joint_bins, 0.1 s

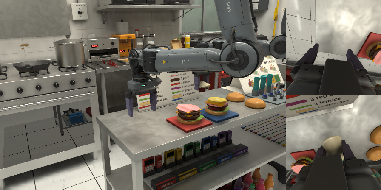R joints 2 -1 -15 90 -20 -92 35, 418 -113 907, 1 0 -100, 0 -100 0, 52. L joints -21 -10 23 114 -18 -91 -6, 284 329 916, 0 0 -100, 1 -100 0, 94. Torso joints 630. Base. Camera -453 735 1246, 83 -46 -30, -50 -87 -3

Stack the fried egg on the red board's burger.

125 128 120 133 130 125 134 140 128 128 128 128 128 128 128 254 128 128 128 128
